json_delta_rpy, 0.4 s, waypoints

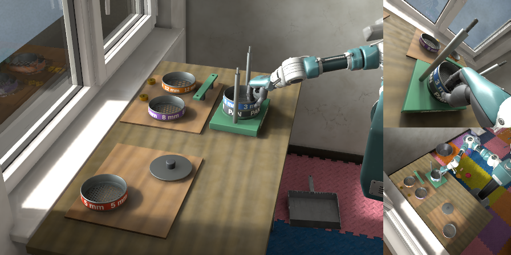R 532 -413 93, 16 -9 -98, 94 -30 18, 0, tips 16 39 124, 22 56 125, 6 53 126, -10 43 56, -22 42 51. Base. Camera 66 1204 1052, 34 -77 -54, -91 -41 0

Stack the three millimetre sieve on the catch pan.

{"arm": {"position": {"x": 0.0, "y": 0.0, "z": 6.0}, "rotation": {"roll": 0.3, "pitch": 0.7, "yaw": 0.1}, "grip": 0.26, "thumb": {"thumb_x": -1.0, "thumb_y": -12.9, "thumb_z": -0.1}, "index": {"index_x": 0.9, "index_y": 13.3, "index_z": -0.2}, "middle": {"middle_x": -0.1, "middle_y": 14.3, "middle_z": -0.7}, "ring": {"ring_x": 0.0, "ring_y": -1.7, "ring_z": 4.1}, "little": {"little_x": 0.0, "little_y": -1.1, "little_z": 2.6}}}
